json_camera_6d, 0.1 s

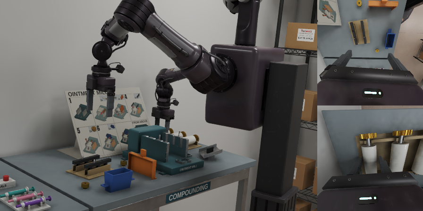R 15 133 2245, -8 98 17, 76 17 -63, 50. L -207 16 1569, -7 98 17, 67 18 -73, 110. Base. Camera 549, 8 -98 -17
{"right": {"position": [0.015, 0.133, 2.245], "rotation": [0.643, -0.083, 0.761, 0.762, 0.169, -0.626], "gripper": 0.050}, "left": {"position": [-0.207, 0.016, 1.569], "rotation": [0.743, -0.060, 0.667, 0.665, 0.177, -0.725], "gripper": 0.110}, "base": [0.000, 0.000, 0.000]}

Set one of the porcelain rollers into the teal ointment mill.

{"right": {"position": [0.015, 0.136, 2.246], "rotation": [0.644, -0.082, 0.760, 0.761, 0.169, -0.627], "gripper": 0.050}, "left": {"position": [-0.207, 0.016, 1.568], "rotation": [0.743, -0.061, 0.667, 0.665, 0.177, -0.725], "gripper": 0.110}, "base": [0.000, 0.000, 0.000]}
